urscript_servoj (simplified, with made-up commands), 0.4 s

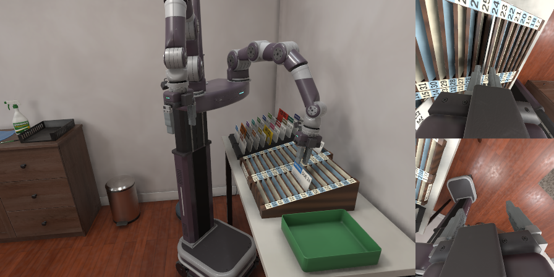R joints 55 5 20 128 0 26 -55, 215 -407 393, 0 0 -100, 0 -100 0, 94. L joints -19 74 6 68 15 38 -39, 499 0 168, -12 -13 -98, -71 -68 18, 20. Torso joints 954. Base. Camera 831 -978 671, -61 70 -37, 77 64 -5
right: servoj([0.9546, 0.0838, 0.3560, 2.2395, 0.0027, 0.4583, -0.9566])
right: rq_move(0)
left: servoj([-0.3295, 1.2862, 0.1002, 1.1824, 0.2644, 0.6624, -0.6892])
left: rq_move(200)
set_torso([0.954])
set_base([0.000, 0.000, 0.0000])

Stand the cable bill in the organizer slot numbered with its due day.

left: servoj([-0.1857, 1.0140, 0.2615, 1.5282, 0.3384, 0.4596, -0.9311])
left: rq_move(201)
set_base([0.000, 0.000, -0.0002])
